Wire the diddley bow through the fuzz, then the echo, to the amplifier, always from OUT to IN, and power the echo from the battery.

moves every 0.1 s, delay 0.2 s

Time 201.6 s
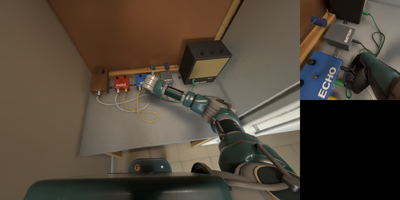C559 R505659366456581538590543513009t518530607i518565608m507543574r490540564l479540558e570603297 E499559

Rl500499501
R499494496
R500486489
R502477480e514494499
R503470470e518493497
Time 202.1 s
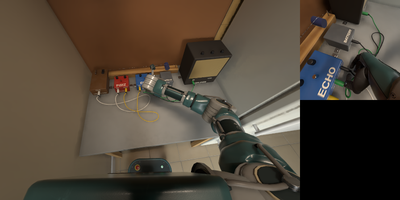C559 R505658365456581538590543513009t517530606i518564608m506543574r490540566l478539559e570603297 E499559

R504465464t499494500i499506500e519494495
R504463460t499489501i498511500e518495494
R504465462t498487501i499513500e515495496
R503469467i499508500
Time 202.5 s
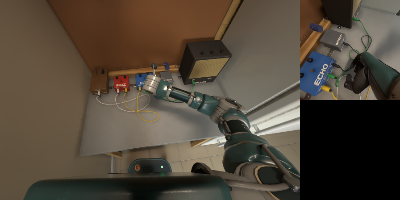C559 R507645352456581539590543513014t517527606i517567608m506543574r490540566l478539559e577600296 E499559

R502476474t500496500
R501483481
R500490489
hold
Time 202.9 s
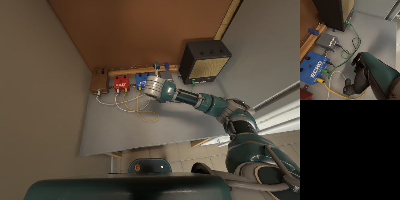C559 R508633340456581538590543513029t516516607i516578608m506543574r490540566l478539559e582598294 E499559

hold
hold
hold
hold
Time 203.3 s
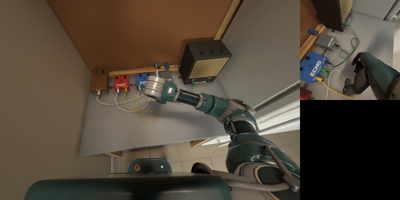C559 R508631338456581538590543513029t516516607i516578608m506543574r490540566l478539559e582598294 E499559

hold
hold
hold
hold
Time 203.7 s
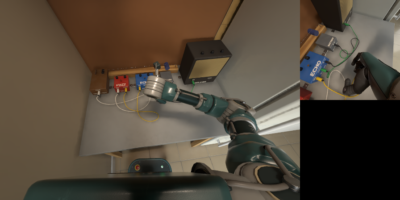C559 R508631338456581538590543513029t516516607i516578608m506543574r490540566l478539559e582598294 E499559

hold
hold
hold
hold
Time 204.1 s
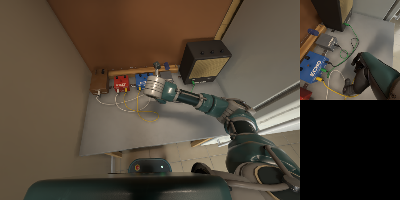C559 R508631338456581538590543513029t516516607i516578608m506543574r490540566l478539559e582598294 E499559

done
